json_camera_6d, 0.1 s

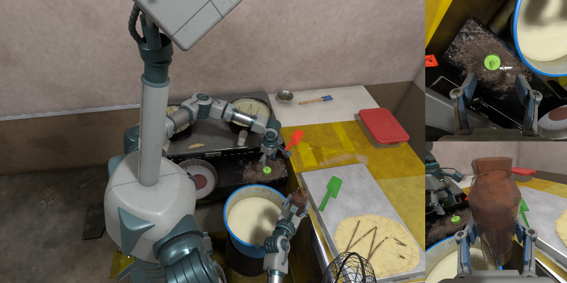R 332 235 1046, 54 -53 66, 84 36 -40, 59. L 264 94 1298, 6 68 73, -69 56 -47, 68. Base. Camera 1133, -6 -67 -74
{"right": {"position": [0.332, 0.235, 1.046], "rotation": [0.028, -0.770, -0.637, 0.844, 0.360, -0.399], "gripper": 0.059}, "left": {"position": [0.264, 0.094, 1.298], "rotation": [0.724, 0.477, -0.498, -0.687, 0.558, -0.465], "gripper": 0.068}, "base": [0.000, 0.000, 0.000]}

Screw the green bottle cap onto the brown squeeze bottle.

{"right": {"position": [0.332, 0.235, 1.046], "rotation": [0.027, -0.770, -0.638, 0.844, 0.360, -0.398], "gripper": 0.050}, "left": {"position": [0.268, 0.112, 1.325], "rotation": [0.731, 0.477, -0.488, -0.681, 0.565, -0.467], "gripper": 0.068}, "base": [0.000, 0.000, 0.000]}
